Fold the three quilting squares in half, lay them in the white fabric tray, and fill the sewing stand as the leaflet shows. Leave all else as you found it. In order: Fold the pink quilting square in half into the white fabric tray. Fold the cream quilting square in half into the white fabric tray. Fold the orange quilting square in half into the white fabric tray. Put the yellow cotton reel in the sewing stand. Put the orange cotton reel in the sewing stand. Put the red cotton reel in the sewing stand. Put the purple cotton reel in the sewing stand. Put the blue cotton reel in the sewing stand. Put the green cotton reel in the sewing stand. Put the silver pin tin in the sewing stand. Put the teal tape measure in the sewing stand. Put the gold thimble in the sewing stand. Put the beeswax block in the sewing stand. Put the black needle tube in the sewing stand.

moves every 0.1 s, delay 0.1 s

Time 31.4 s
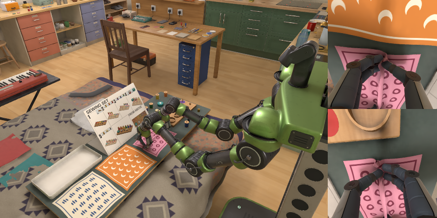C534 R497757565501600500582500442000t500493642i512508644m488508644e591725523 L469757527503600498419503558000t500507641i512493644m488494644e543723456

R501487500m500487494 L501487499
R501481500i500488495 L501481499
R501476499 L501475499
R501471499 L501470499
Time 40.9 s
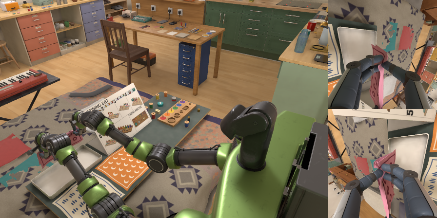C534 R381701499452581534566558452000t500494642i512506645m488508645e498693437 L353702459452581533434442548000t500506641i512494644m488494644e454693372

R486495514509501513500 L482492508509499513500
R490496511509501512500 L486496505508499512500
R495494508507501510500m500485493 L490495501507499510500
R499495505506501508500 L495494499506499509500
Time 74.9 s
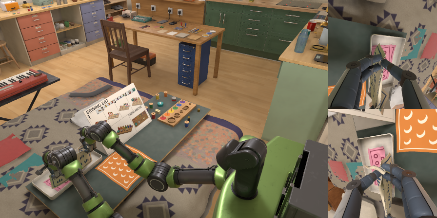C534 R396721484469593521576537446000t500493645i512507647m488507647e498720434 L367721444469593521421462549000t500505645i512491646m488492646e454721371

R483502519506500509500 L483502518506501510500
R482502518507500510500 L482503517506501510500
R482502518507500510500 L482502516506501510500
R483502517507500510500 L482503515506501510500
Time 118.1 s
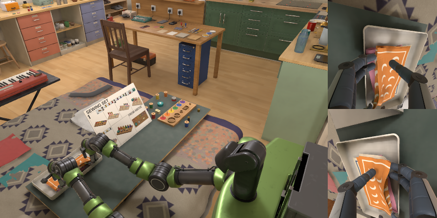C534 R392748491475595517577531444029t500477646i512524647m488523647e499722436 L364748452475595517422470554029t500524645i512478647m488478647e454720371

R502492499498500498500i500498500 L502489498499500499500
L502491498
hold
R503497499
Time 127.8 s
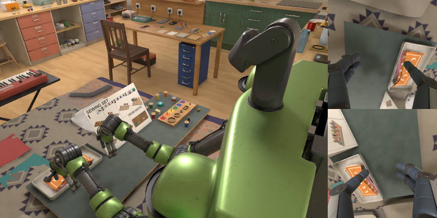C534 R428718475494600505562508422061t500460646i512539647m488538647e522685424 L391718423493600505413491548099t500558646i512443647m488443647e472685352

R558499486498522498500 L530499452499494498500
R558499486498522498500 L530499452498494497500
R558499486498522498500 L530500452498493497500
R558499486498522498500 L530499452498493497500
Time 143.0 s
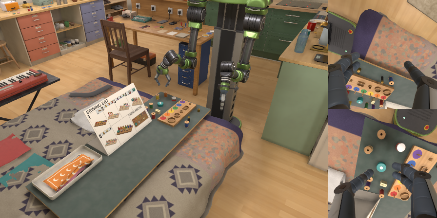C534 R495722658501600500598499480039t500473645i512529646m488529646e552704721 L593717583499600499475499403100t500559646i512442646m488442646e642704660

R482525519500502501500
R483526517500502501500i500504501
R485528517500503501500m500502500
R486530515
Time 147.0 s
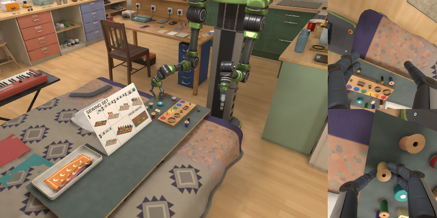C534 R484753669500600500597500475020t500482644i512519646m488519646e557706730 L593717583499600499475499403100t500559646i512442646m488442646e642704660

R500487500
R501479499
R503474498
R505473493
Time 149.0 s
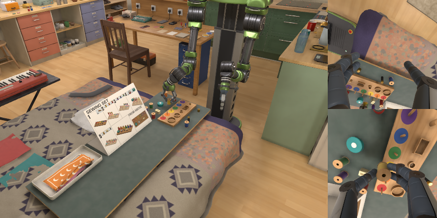C534 R508737623500600501597500475020t500482644i512519646m488519646e550698701 L593717583499600499475499403100t500559646i512442646m488442646e642705660

R510504482
hold
R503500495499500500500
hold
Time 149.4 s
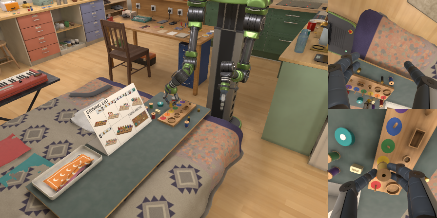C534 R511738617500600500597500475020t500482644i512519646m488519646e551696695 L593717583499600499475499403100t500559646i512442646m488442646e643705660

hold
hold
R500501501500500499500
R500502501500500498500
R499503502500500497500
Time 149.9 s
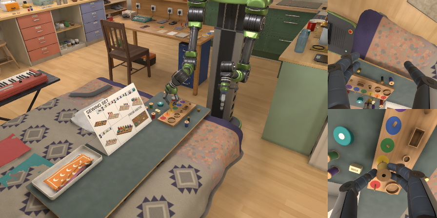C534 R511738617501600500597499475020t500482644i512519646m488519646e551696695 L593717583499600499475499403100t500559646i512442646m488442646e643705660

R499503502499500497500
R499503502499500497500
R500503501
R500503501
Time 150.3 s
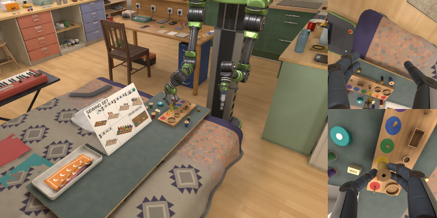C534 R511739617504600499597496475020t500482644i512519646m488519646e550696695 L593717583499600499475499403100t500559646i512442646m488442646e643705660

R501504501
R501504501
R501505501
R500505501
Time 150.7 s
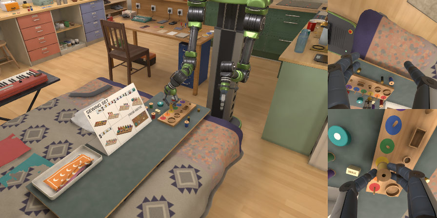C534 R511741617505600499597495475020t500482644i512519646m488519646e550696696 L593717583499600499475499403100t500559646i512442646m488442646e643705660

R500505501
hold
hold
hold
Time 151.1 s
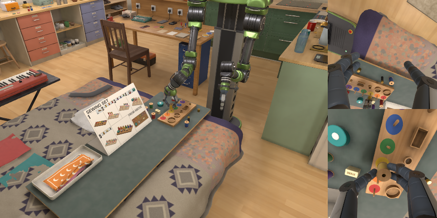C534 R511743617505600499597495475020t500482644i512519646m488519646e550696696 L593717583499600499475499403100t500559646i512442646m488442646e643705660

hold
R500502500
R500505500
R500507500
R500508501
R501509501
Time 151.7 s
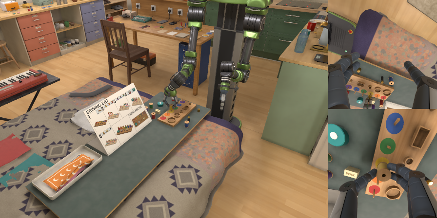C534 R511744617505600499597495475020t500482644i512519646m488519646e550696696 L593717583499600499475499403100t500559646i512442646m488442646e643705660

R501509501
R501508501
R500506501
R500505501
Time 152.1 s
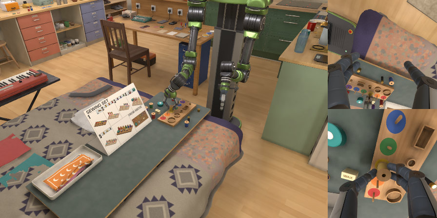C534 R511747617505600499597495475020t500482644i512519646m488519646e550696696 L593717583499600499475499403100t500559646i512442646m488442646e643705660

R500504501t500513495i500487495m500487495
hold
R500502501
hold
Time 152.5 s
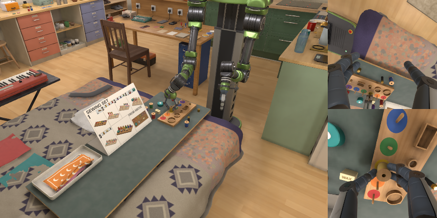C534 R511748617504600499597495475020t500481644i512519646m488519646e550696696 L593717583499600499475499403100t500559646i512442646m488442646e643704660

hold
R500503501t500516495i500485495m500485495
Rt500520492i500481493m500482493
R500505501t500521492m500481493
R500506501
R500507501
R500509501
R500510501
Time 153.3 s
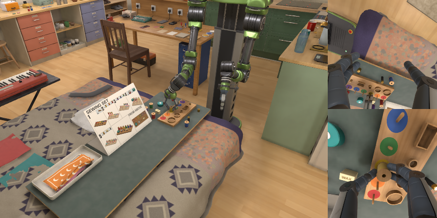C534 R511749617504600499597496475019t500482644i512519646m488519646e550696696 L594717583499600499475499403100t500559646i512442646m488442646e642704660

R500511501501500500500
Rt500522490i500482494m500483494
hold
hold
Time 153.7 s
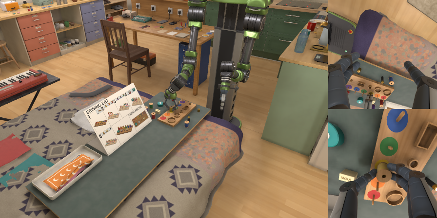C534 R511749617504600499597496475019t500482644i512518646m488518645e550696696 L594717583499600499475499403100t500559646i512442646m488442646e642704660

hold
R501510501
R501512501
R501513501
R501514502
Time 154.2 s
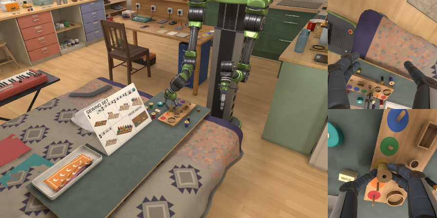C534 R511750617504600499597496474019t500483644i512519646m488518645e550696695 L594716583499600499475499403100t500559646i512442646m488442646e642704660

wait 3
R501510502
R501509502
R502507502
R502505502
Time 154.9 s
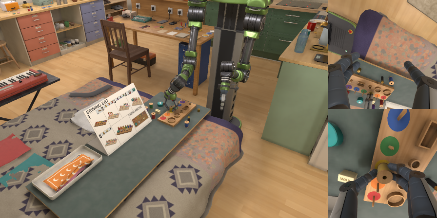C534 R511750617504600499597496474019t500483644i512520646m488518645e550696695 L594717583499600499475499403100t500559646i512442646m488442646e642704660

R502503502
R502501502
R501499502
R501498501
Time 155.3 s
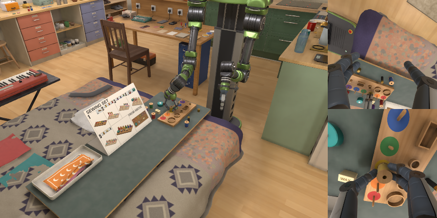C534 R511750617504600499597496474019t500483644i512520646m488518645e550696696 L593717583499600499475499403100t500559646i512442646m488442646e642705660

R501497501
R501496501
hold
hold
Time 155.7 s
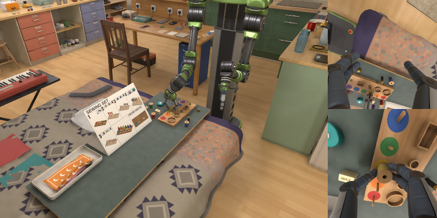C534 R511749617504600500597496475019t500483644i512520646m488518646e550696696 L593717583499600499475499403100t500559646i512442646m488442646e642705660

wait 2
R501501501
R501502501
R501503501
R501503501
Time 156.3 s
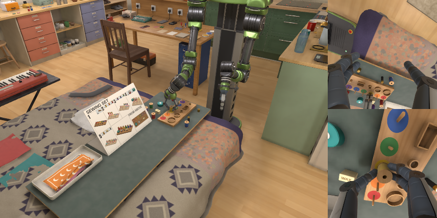C534 R511749617504600500597496475019t500483644i512519646m488518646e550696696 L593717583499600499475499403100t500559646i512442646m488442646e642704660

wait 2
Rt500516494i500485495m500487496
Rt500506498i500495499m500495499
Rt500499500i500501500m500501500
Rt500498500i500502500m500502500
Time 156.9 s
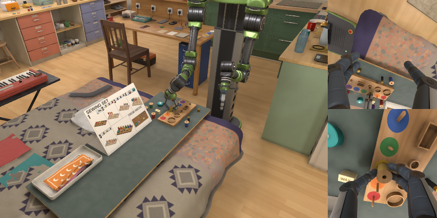C534 R511750617504600500597496475021t500481644i512520647m488519646e550696696 L593717583499600499475499403100t500559646i512442646m488442646e643704660

Rt500497500i500503500m500503500
Rt500497500i500504500m500504500
Rt500490500i500509500m500510500
Rt500491501i500507500m500508501
hold
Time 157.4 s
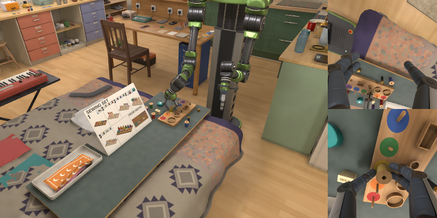C534 R511750617504600500597496475031t500477644i512525647m488524646e550696696 L593717583499600499475499403100t500559646i512442646m488442646e642705660

Rt500497501
Rm500501500
R500494500
R500488501t500499500
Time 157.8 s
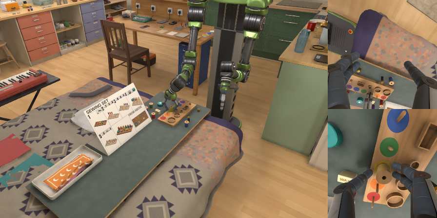C534 R511750617504600500597496475043t500470645i512530647m488529647e550696696 L593717583499600499475499403100t500559646i512442646m488442646e642704660

R500479501499500500500
R500473501
R500473501
R500477501
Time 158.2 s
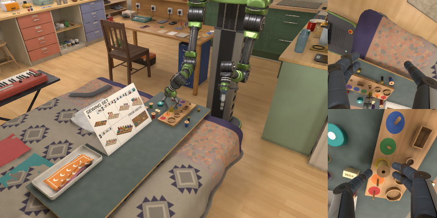C534 R511744617504600499597496475044t500469645i512530647m488530647e550696696 L593717583499600499475499403100t500559646i512442646m488442646e642705660

R500485501
hold
hold
hold
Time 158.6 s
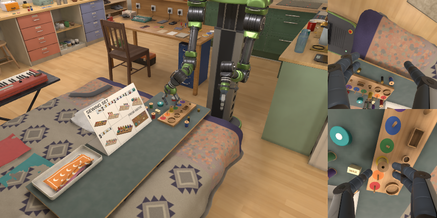C534 R511739617504600499597496475044t500469645i512530647m488530647e550696695 L593717583499600499475499403100t500559646i512442646m488442646e642705660

hold
R500498506
R499497512
R497496521
R496494528
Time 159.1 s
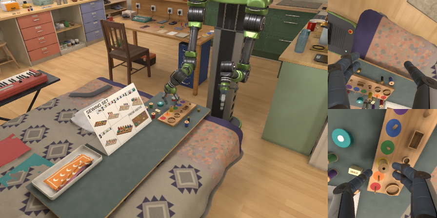C534 R511739619504600499597496475044t500469645i512530647m488530647e550696696 L593717583499600499475499403100t500559646i512442646m488442646e642705660

R494494537
R493494544
R492495548
R492496550
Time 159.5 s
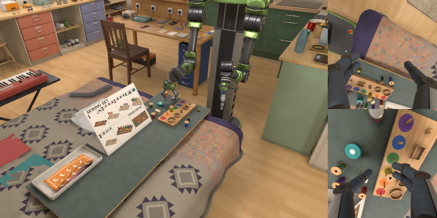C534 R509737631504600499597495475044t500469645i512530647m488530647e551700705 L593717583499600500475499403100t500559646i512442646m488442646e643705660

R492497550
R492499551
R492500553
R491502556
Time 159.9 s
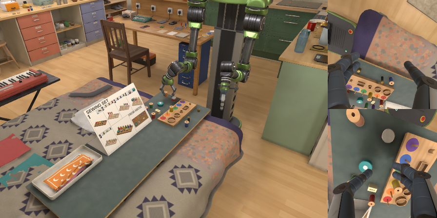C534 R506736647504600499597495475044t500469645i512530647m488530647e554704718 L593717583499600500475499403100t500559646i512442646m488442646e642704660

R491504559
R491506560
R491508556
R493510550
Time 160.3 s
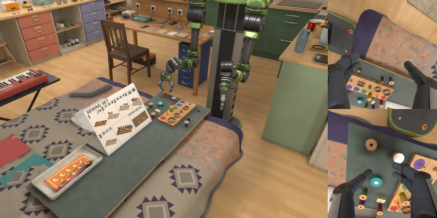C534 R503738666505600499597495475044t500469645i512530647m488530647e559706732 L593717583499600499475499403100t500559646i512442646m488442646e642704660

R495514537
R497518525
R498525514
R499530508
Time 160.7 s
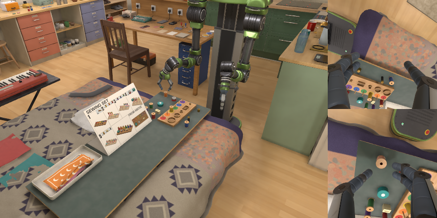C534 R501743677505600499597495475044t500469645i512530647m488530647e565706741 L593717583499600499475499403100t500559646i512442646m488442646e642704660

R500529504
R500525502
R501516501
hold
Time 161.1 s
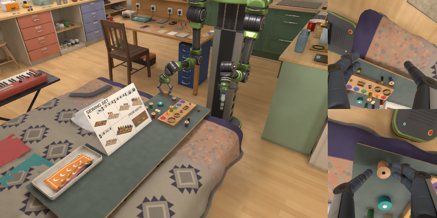C534 R501752679505600499597495475044t500469645i512530647m488530647e567706743 L593717583499600499475499403100t500559646i512442646m488442646e642704660

hold
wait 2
Rt500505500i500495500m500495500
hold
Rt500505500i500495500m500495500
